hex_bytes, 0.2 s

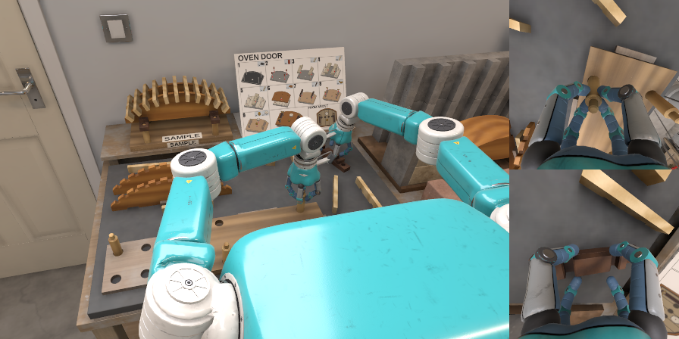R 292 708 955, -13 97 20, 18 -18 97, 61, tips 0 -37 123, 37 0 123, 0 37 123, -37 0 123. L 150 665 676, 4 100 2, 96 -4 -28, 15, tips 0 15 122, 17 0 122, 0 -13 122, -12 0 122. Base. Camera 1551, 2 64 77, 100 -3 0

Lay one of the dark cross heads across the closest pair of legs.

7E37F58707EF80480695E80080F8017F38008008007F380080D800800800806876800800800FFF8007E47EF7E68007E57F381A7E681A8007E6800800800
